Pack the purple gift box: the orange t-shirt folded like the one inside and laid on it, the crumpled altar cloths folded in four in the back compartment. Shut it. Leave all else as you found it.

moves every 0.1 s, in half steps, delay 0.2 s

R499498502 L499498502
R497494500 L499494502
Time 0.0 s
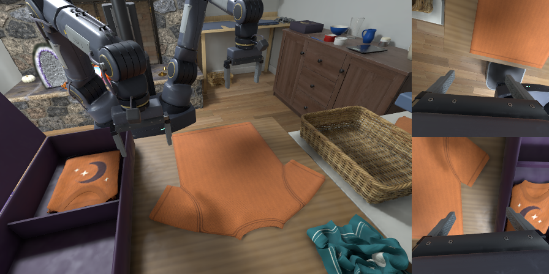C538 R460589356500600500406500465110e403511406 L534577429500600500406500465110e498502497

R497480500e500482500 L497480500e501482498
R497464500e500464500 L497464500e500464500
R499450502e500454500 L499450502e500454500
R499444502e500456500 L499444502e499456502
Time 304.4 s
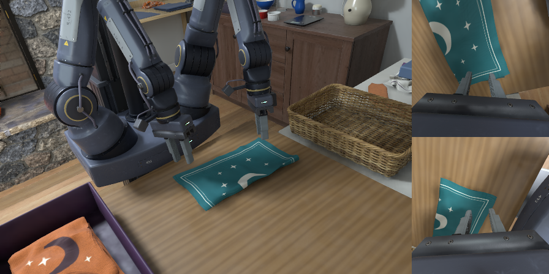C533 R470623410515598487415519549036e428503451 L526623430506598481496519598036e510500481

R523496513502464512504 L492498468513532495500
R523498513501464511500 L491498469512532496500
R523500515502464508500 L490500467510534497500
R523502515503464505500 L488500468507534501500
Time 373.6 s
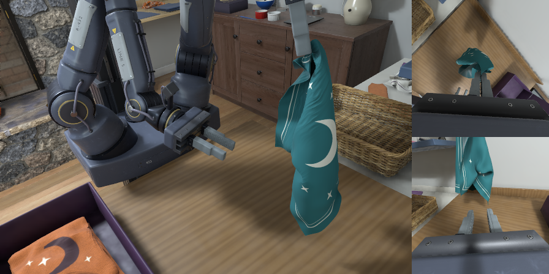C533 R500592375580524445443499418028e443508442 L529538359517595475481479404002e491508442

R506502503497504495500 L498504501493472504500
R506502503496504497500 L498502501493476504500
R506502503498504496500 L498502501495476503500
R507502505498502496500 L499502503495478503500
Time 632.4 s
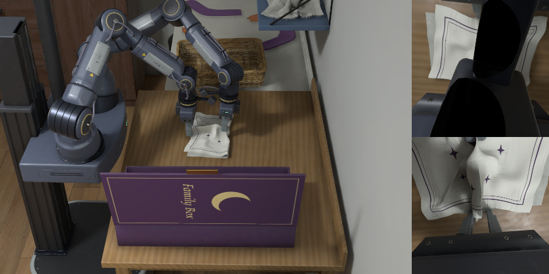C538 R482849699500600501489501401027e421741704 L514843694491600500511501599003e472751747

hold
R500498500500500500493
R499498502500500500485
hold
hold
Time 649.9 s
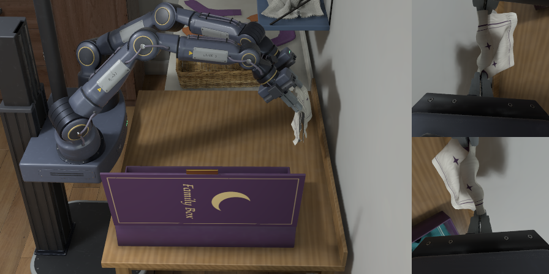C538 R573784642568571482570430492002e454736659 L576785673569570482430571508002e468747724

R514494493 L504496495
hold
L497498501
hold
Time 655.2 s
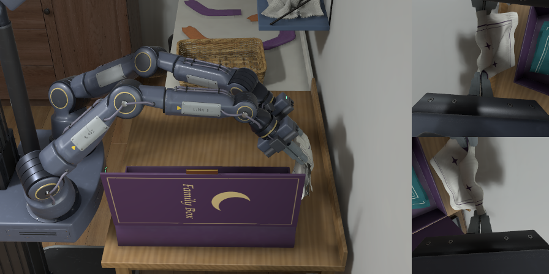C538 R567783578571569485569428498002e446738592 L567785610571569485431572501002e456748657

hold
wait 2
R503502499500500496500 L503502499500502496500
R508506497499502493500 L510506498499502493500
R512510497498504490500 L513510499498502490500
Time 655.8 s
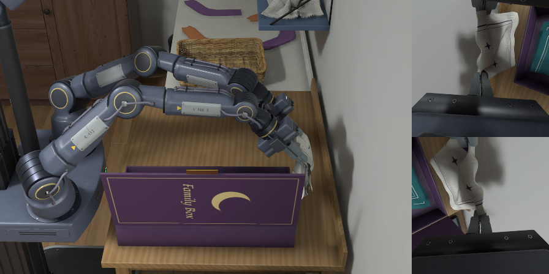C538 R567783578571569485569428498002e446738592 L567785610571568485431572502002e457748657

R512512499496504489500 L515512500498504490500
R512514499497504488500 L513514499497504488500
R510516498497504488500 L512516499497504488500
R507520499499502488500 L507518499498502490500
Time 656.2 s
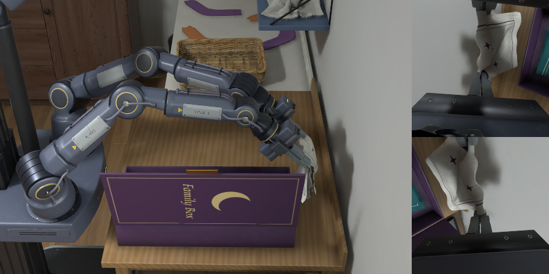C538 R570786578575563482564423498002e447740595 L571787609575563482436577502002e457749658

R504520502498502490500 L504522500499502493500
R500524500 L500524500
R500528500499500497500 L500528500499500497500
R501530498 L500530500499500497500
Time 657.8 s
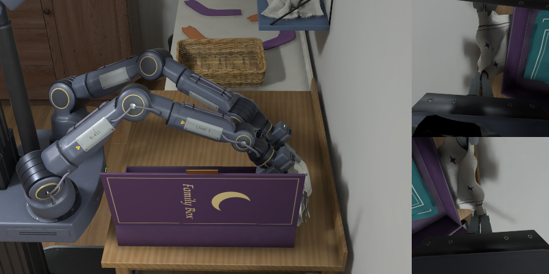C538 R565810577570568480569428497002e449744598 L566812609571568480431572502002e459752660

R469518502500500511500 L470518500500500511500
R469518502500500511500 L469518502500500511500
R469518502500500511500 L469518502500500511500
R473516501500500509500 L471516501500500509500
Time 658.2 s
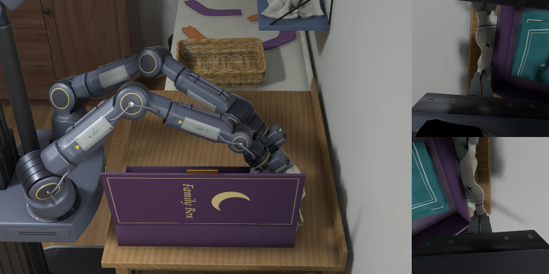C538 R559814578565573480575433497002e448742598 L561816609565573480425567503002e458750662

R473516501500500509500 L473514501500500509500
R473512501500500509500e498498505 L473514501500500509500
R473512501500500509500e498498505 L473512501501500507500
R475512502501500507500e497498503 L476512500499500506500
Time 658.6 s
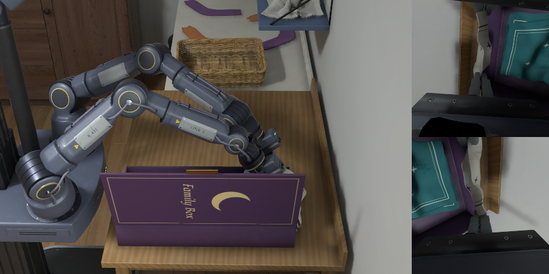C538 R554818578560578480579439497002e447741599 L555819610560578480421561503002e458748663

R476512500499500506500 L476510500499500506500
R478510499499500506500 L478510501499500506500
R480508500499500506500 L479508502499500506500
R482506501500500504500 L482508501500500504500
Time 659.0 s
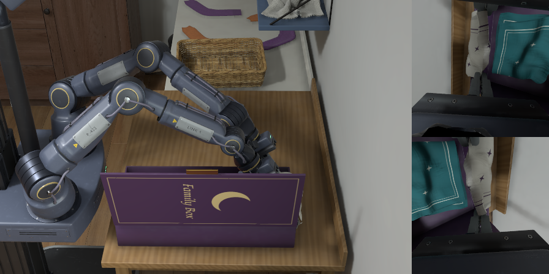C538 R549821578556581480582443497002e446740599 L550822610556581480418557503002e457747664

R484506502500500504500 L484506502500500504500
R488502501 L489504500
hold
L497498501
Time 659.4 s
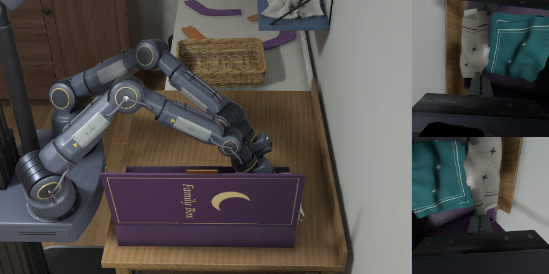C538 R546822578553583480584446497002e445739599 L547824610553582480416555503002e457746664

hold
hold
hold
R498498499
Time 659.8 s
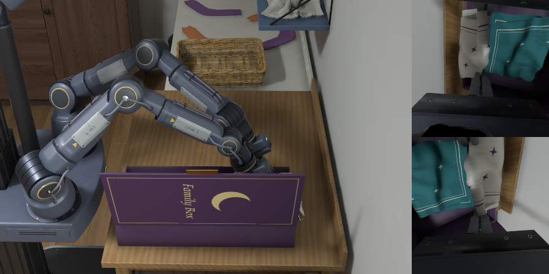C538 R546822578553583480584446497002e445739600 L547824610553583480416554503002e457746664

R499498497
hold
hold
hold
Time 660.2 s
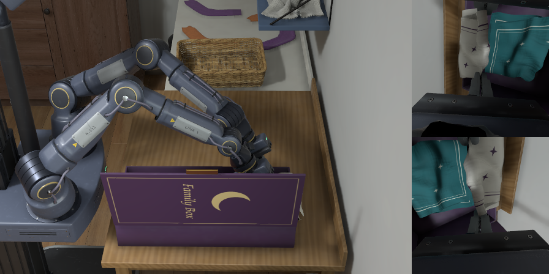C538 R546822578553583480584446497002e445739599 L547824610553583480416554503002e457746664

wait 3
R496500500 L496500500
R493502501 L492502499501500503500
R488504501501500503500 L489504500
R488506501 L487506499501500503500
R487506501500498504500 L487506501499500502500
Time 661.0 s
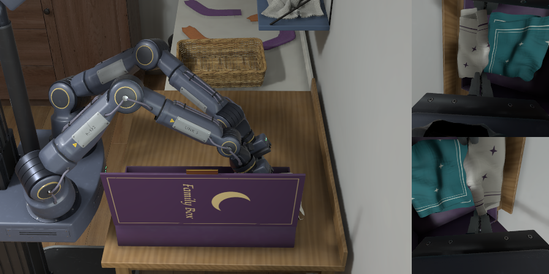C538 R545823578552583480584446497002e445738599 L546825610552583481416553503002e457746664

R487506501 L487506501498500504500
R487506501500500504500 L488506501500500504500
R488506501 L488506501
R488506501501500503500 L487506501501500503500
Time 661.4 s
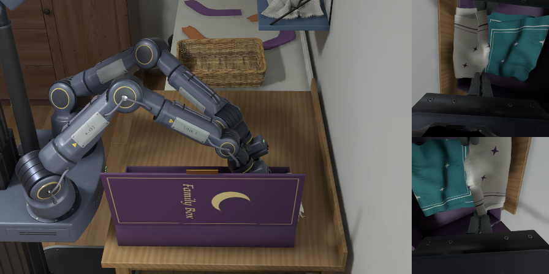C538 R543825578550584481586448497002e444738599 L544827610550584481414552503002e456746665

R487504501501500503500 L487504501
R487504499500500504500 L487504499500500504500
R489506500 L487506499
R489506500499500502500 L488506501500500504500
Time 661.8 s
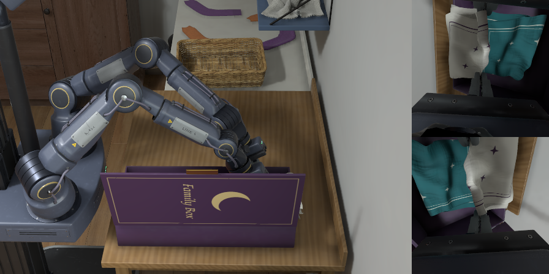C538 R540826578548586481587450497002e444737599 L542828610548585481413550504002e456745665

R487506501499500502500 L488506501
R487504501500500504500 L487506501499498502500
R488504501 L487506499499500502500
R489506500501500503500 L487506499500500504500
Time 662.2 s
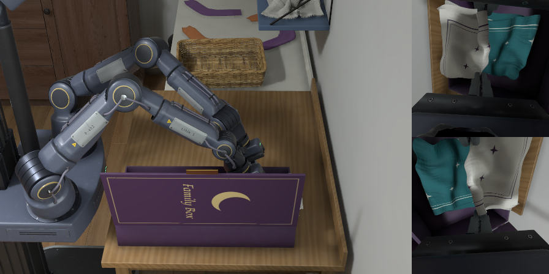C538 R538828579546587481588452497002e444737599 L540830610547586481412548503002e456745665

R487506501499500502500 L488506501
R487506501499500502500 L488506501501500503500
R488504501501500503500 L487504501501500503500
R488504501500500504500 L487504501
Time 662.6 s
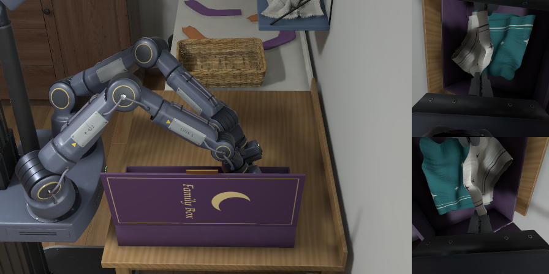C538 R536829579545587481589454497002e443737599 L537831610545588481411546503002e456745665

R487506499 L489504500499500502500
R487506501 L488506501499500502500
R488506501 L487506501499500502500
R488504501501500503500 L487506501499500502500
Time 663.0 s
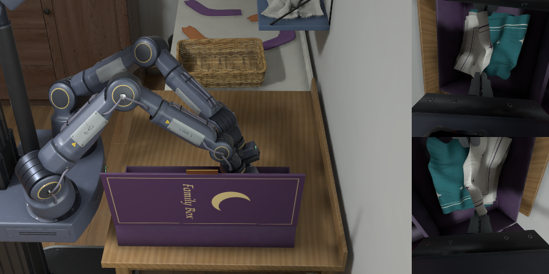C538 R534831579543588481589455497002e443736599 L535832610543588481410544503002e456744665

R487506501 L487504499501500503500
R487506499501500503500 L489504500
R488506501 L488506501499500502500
R488504501499500502500 L488506501499500502500
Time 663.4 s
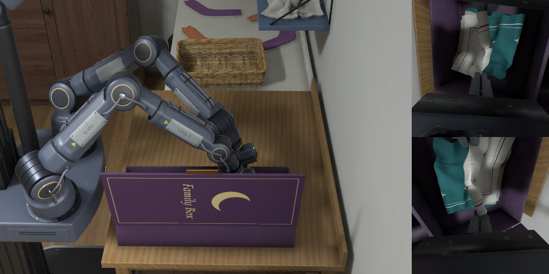C538 R532832579542589482590457496002e443736599 L533834610542589482410543503002e455744665

R488504501499500502500 L487504501
R487506501 L487504501501500503500
R487506501501500503500 L488504501
R488504501 L489506500499500502500
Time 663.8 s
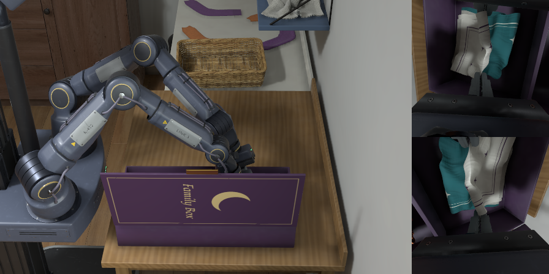C538 R530834579541589481591458497002e442736599 L531835610541589481409542503002e455743665

R489504500499500502500 L487506499499500502500
R487504501499500502500 L487506501
R487506501 L487504501501500503500
R487506499501500503500 L488504501
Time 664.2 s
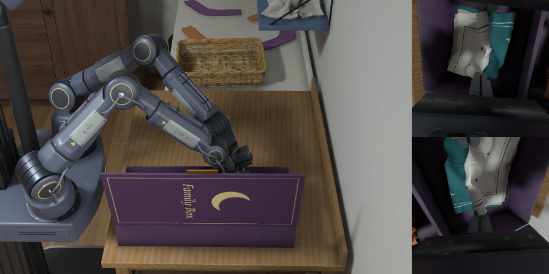C538 R528835579540590481591459497002e442735600 L529837610539590481409541503002e455743665

R489506500 L487506501
R487504499499500502500 L488506501499500502500
R487504501499500502500 L487504499
R488504501 L488504501499500502500
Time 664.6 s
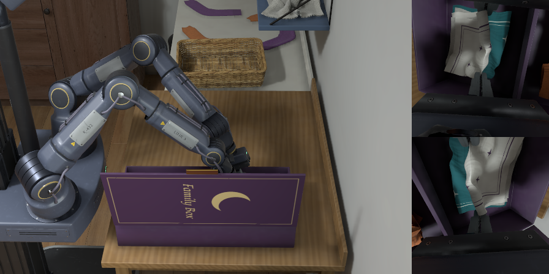C538 R525837579538590482592460496002e441735600 L526838611538591482408539503002e455742665

R488506501501500503500 L487506501
R488504501 L488506501501500503500
R487504499 L489504500
R487504499499500502500 L489504500
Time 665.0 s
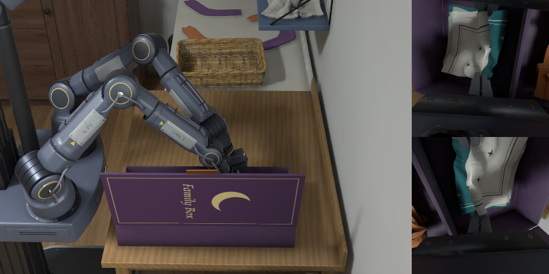C538 R523838579537591482592462496002e441735600 L524840611537591481408538503002e454742665

R491504500 L491502500
hold
hold
hold
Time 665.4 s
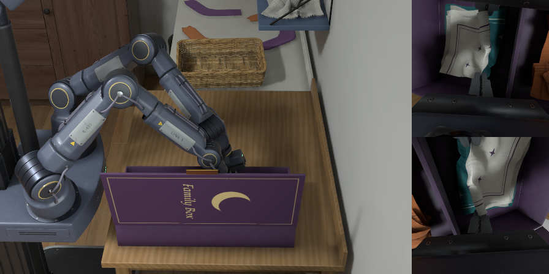C538 R522839579536591481593463496002e441735600 L523840611537591482407538504002e454742665

L496500500
R496500500 L496502500
R496504500 L496502500
R496506500 L494504499499500502500
R494508499 L494504499
R494508499 L494504499
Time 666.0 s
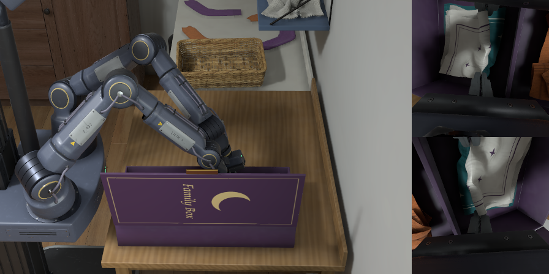C538 R522840579536591481593462496002e441735600 L523841611536591482407538504002e454742665

R494508499 L494504499
R494506499 L496504500
R494504499 L496502500
hold
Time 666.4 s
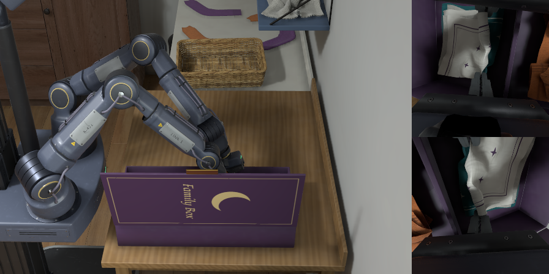C538 R521841579536591481593463496002e442735600 L522842611536591481407537503002e454742665

hold
hold
R502498501500500500510 L500498500500500500510
R504496502500500500509e503506508 L502498501500500500508
R504496500 L504496500
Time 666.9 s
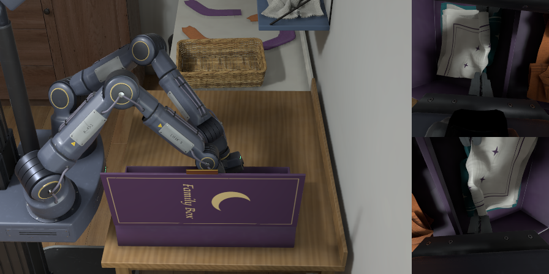C538 R520842579536591482593463496002e442735600 L521843611536591481407537503002e454742665

R504496500500500500514 L504496500498500499514
R504496500 L504496500
R504496500500500500510 L504496502500500500511
R504496500 L504496500
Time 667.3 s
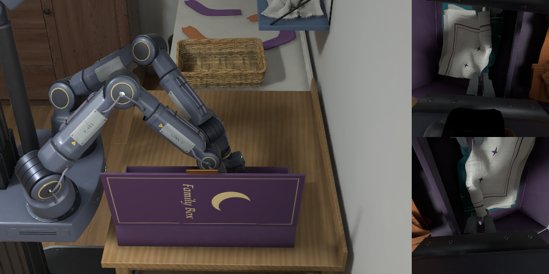C538 R522841579536591482593463496011e442736601 L523842611536591481407537503010e455743665

R503496499 L504496500
R502496501
hold
hold
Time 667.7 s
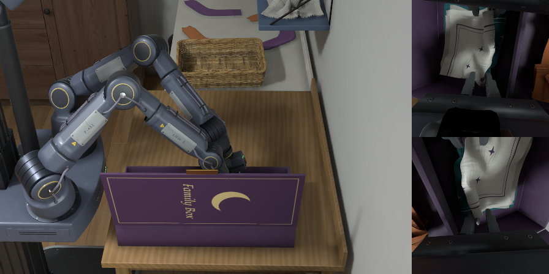C538 R523841579536591482593463496022e442736601 L524842610536591481407537503022e455743665

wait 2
R491490500 L493490501
R486482503 L486482503
R482476505 L481474505
R482474505 L480472506
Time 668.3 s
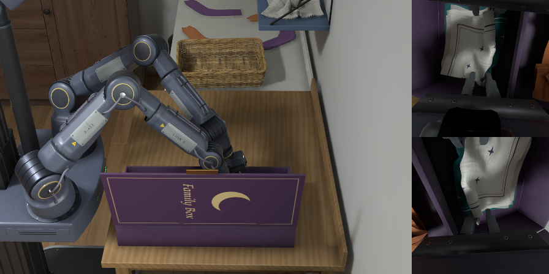C538 R522840579536591482593463496022e441735601 L523841611536591481407537503022e454741666

R482470507 L482468507
R482466507 L483466510499500502500
R483462510500500504500 L484462512500500504500
R484460511499500508500 L486460518501500507500
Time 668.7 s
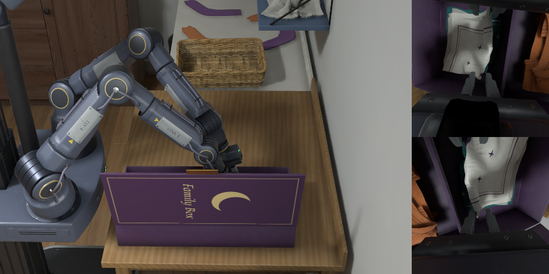C538 R519834581536591482593463496022e436730601 L520835612536591481407537503022e451736668

R485458513500500509500 L488458519500500509500
R487456514500500509500 L490456524500500509500
R491456511500500511500 L491456520500500509500
R494456508500500511500 L492458518500500509500
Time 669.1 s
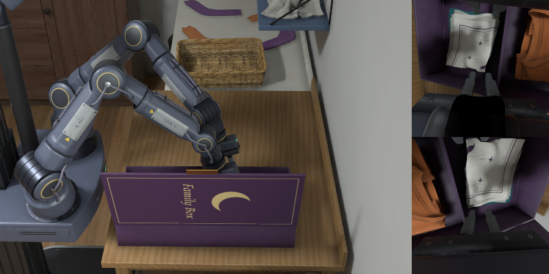C538 R516826583531593482594467496022e432727601 L517826616531593481405532503022e448733674

R496456505500500509500e492496499 L495456517500500509500
R497456503 L496456514499500506500
R498458504500500504500 L500456511500500504500
R501460503500500504500 L502460510500500504500
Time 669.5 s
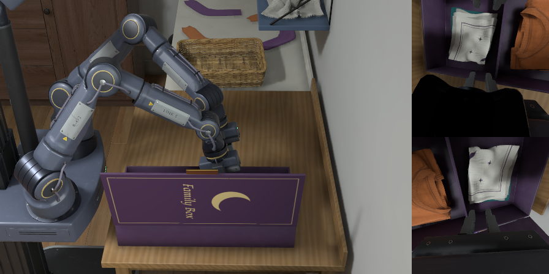C538 R515817584525595482596474497022e430725600 L516817620525595482404526504022e446731678

R502464501499500506500 L503462508499500506500
R503466499500500504500 L503466508500500504500
R504470500500500504500 L504468506500500504500
R502476501 L501474503
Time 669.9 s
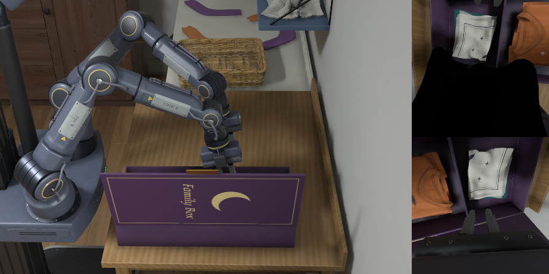C538 R515809585522596482597477497022e429724599 L517809622522596481403523503022e445730680

R500486500 L501484503
hold
hold
R500498500
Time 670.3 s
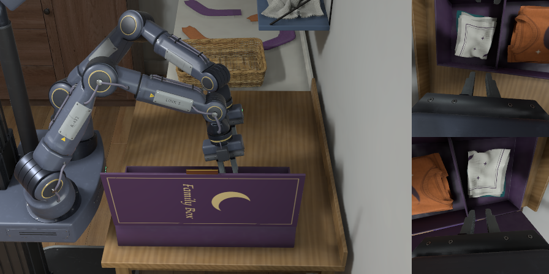C538 R516805585520596482598479497022e429724598 L518805623520596481402521503022e445730680

hold
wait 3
L499498497
hold
hold
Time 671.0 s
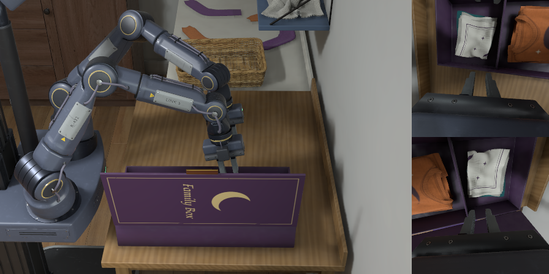C538 R516805585520596482598479496022e430724598 L518805623520596482402521503022e445730680

hold
hold
R497490501e503494503 L498490499e505496502
R497476501e503480503 L498476499e505482502
R498458499e504466502 L497460501e504466502
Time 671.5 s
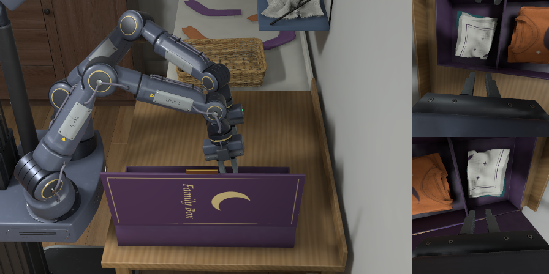C538 R516805585520596482598479496022e430723598 L518805622520596482402521503022e445730680

R496448498e503458499 L497448501e501458498
R498444499e501456498 L497444501e501456498
R497452501e503460499 L498452499e503460499
R498458499e504462500 L498460499e505462498
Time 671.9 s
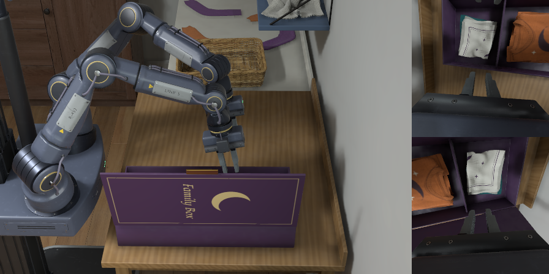C538 R516795585520596482598479497022e429715598 L518795622520596482402521503022e445721680

R498458499e504460500 L498458499e503460497
R496458498e504460500 L498456499e503460499
R497456501e504460502 L498454499e503460499
R497460501e505460502 L497460501e504462500
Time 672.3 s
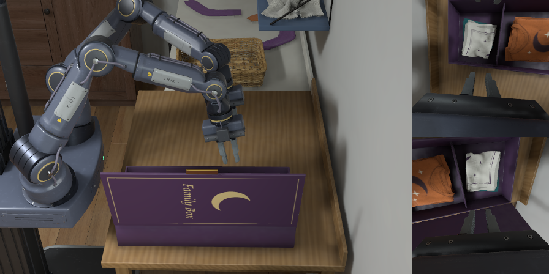C538 R516786585520596482598479496022e429706598 L518786622520596482402521503022e445713680

R497470501e507466503 L497472501e505464498
Re508482501 Le505482498
hold
hold
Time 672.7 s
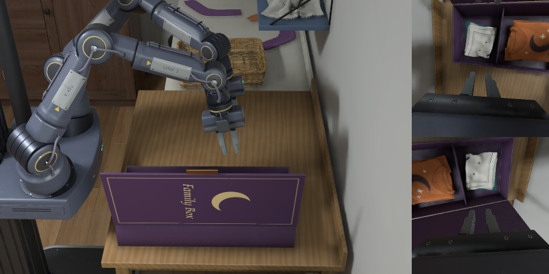C538 R516780585520596482598479496022e429699599 L518780622520596481402521503022e445705680

hold
hold
R496486498 L496492498500498500500
R495476498502500501500 L496488498500496500500
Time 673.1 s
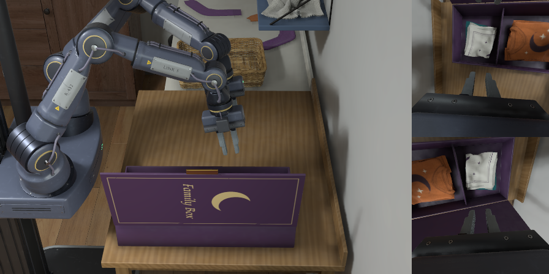C538 R516780585520596482598479496022e429699599 L518780622520596481402521503022e445706680

R493468497 L494486499499494497500
R490466498503500499500 L494486499499492497500
R488464497503500499500 L492484499499490497500
R487462494503502499500 L492482499499490497503
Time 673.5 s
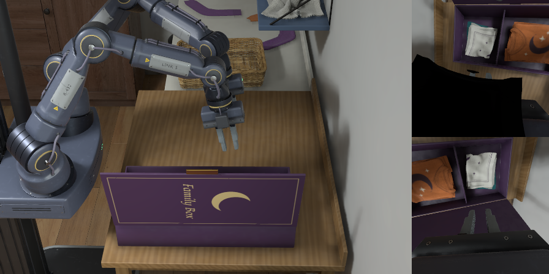C538 R515775585520596483598479496022e427697597 L517778622522596482402522499022e444704680

R488460493503502499500 L490482498499490497500
R486460492504502500503 L488482497499490497500
R484460491 L487480494499488497500
R481462488502500501500 L486476496499488497500
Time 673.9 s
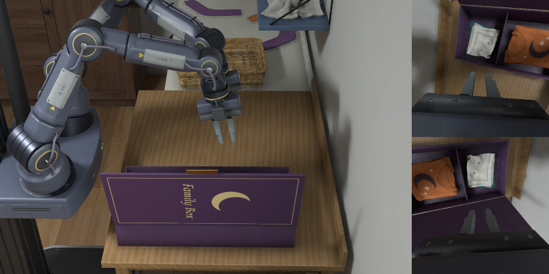C538 R513767583520597485598479495022e424694594 L515775622525595483403524492025e441701680

R480460487503500499500e483488488 L485476495499488497500
R480460487504500500500e481486488 L483476495497488497500
R479462484504502500500 L484474493497486497500
R476466481504502500505 L482472492497484497503
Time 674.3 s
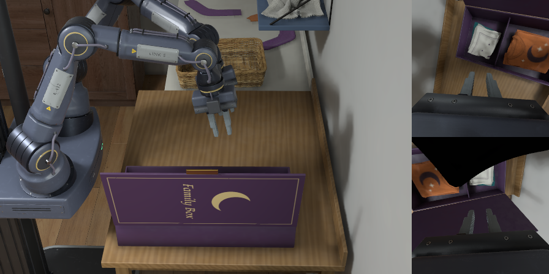C538 R509759581520597487598479494025e419691591 L513770621528595484405526483025e437698679

R473466473506502501500 L478470486493476495500
R470464465510500502505 L475466478490470493504
R468464453510500502500 L473464466490466493500
R466464444510502502504 L472464459489464491505
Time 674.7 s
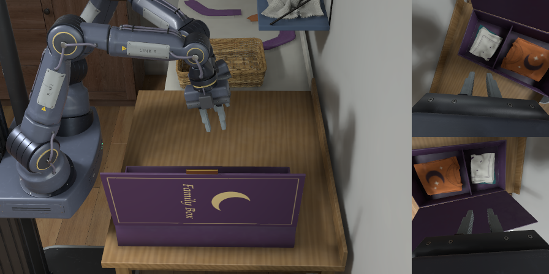C538 R504752575520598492598480492035e414687585 L509764618534593485410528467025e431694678

R464468434510502502500 L469464451489464491500
R461470429510502502504 L466462444488464493500
R461476429510502502500e476494459 L466466439488464493500
R461482430510502502507e479496463 L467472440488464493503
